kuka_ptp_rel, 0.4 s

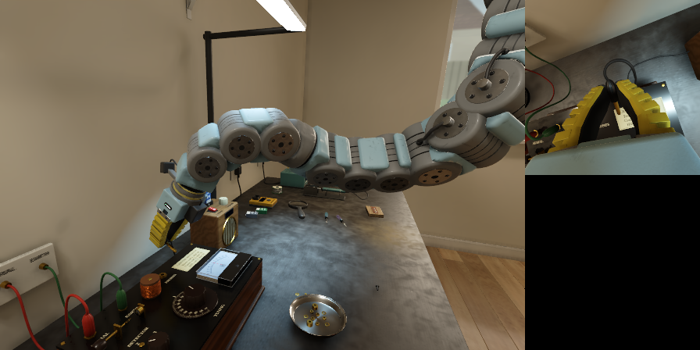R joints -62 8 25 23 30 -31 43, 635 386 138, 49 19 -85, 29 -96 -4, 10. Torso joints 366. Base. Camera 127 642 415, 64 -73 -24, -75 -66 1

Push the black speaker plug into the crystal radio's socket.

PTP_REL {A1 -0.02, A2 -3.37, A3 1.26, A4 0.98, A5 1.96, A6 7.78, A7 -10.28}
GRIP(8.6)
